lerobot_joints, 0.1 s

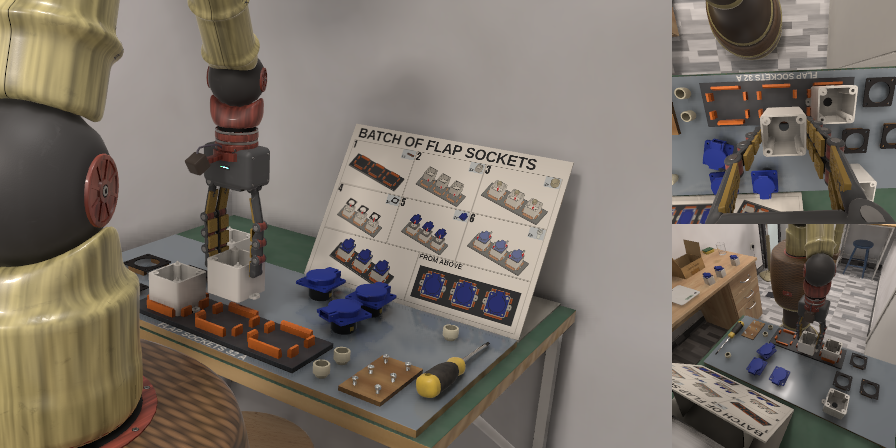R joints -26 24 31 87 0 38 26, 565 263 114, 1 0 -100, 0 100 0, 65. Torso joints 279. Camera -309 -507 559, 79 53 -31, 57 -82 5
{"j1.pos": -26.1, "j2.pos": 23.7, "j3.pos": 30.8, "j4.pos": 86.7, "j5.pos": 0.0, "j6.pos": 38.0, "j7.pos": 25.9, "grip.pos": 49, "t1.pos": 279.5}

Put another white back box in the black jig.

{"j1.pos": -26.4, "j2.pos": 20.6, "j3.pos": 32.4, "j4.pos": 90.7, "j5.pos": 0.1, "j6.pos": 36.2, "j7.pos": 26.1, "grip.pos": 43, "t1.pos": 279.4}
